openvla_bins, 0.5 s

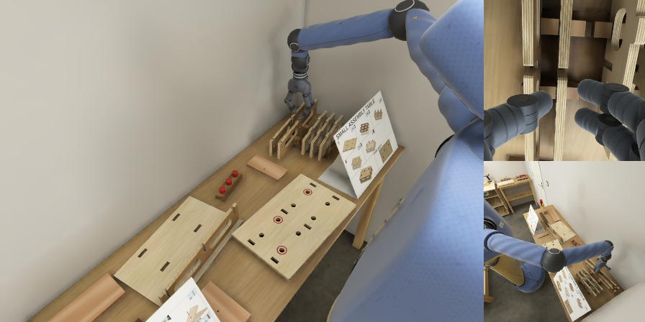R 270 -235 1610, 8 76 64, 84 29 -45, 22, tips 0 -23 177, 15 22 178, -15 22 178. Base. Camera 1083, -5 -74 -67

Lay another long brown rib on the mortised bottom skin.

133 130 138 128 128 128 38 128 128 128 128 128 128 128 128 128 128 128 128
